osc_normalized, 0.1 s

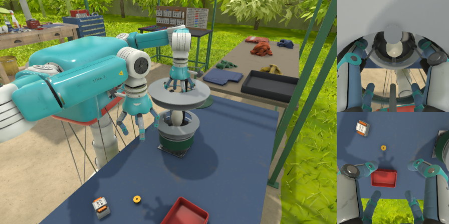R 401 -287 312, 1 -1 -100, 83 56 0, 69, tips 0 -41 123, 41 0 123, 0 41 123, -41 0 123. L 445 11 304, 0 0 -100, 54 -84 -1, 112, tips 0 63 125, 63 0 126, 0 -63 126, -63 0 126. Base. Camera 629 -704 679, -26 80 -54, 95 31 1

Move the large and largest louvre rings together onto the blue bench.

[0.000, 0.000, 0.000, 0.000, 0.000, 0.000, -0.10, 0.000, 0.000, 0.000, 0.000, 0.000, 0.000, 0.000, 0.000, 0.000, 0.000, 0.000, 0.000, 0.040, 0.113, 0.045, 0.000, 0.000, 0.000, -1.00, 0.000, 0.000, 0.000, 0.000, 0.000, 0.000, 0.000, 0.000, 0.000, 0.000, 0.000, 0.000, 0.000, 0.000, 0.000]
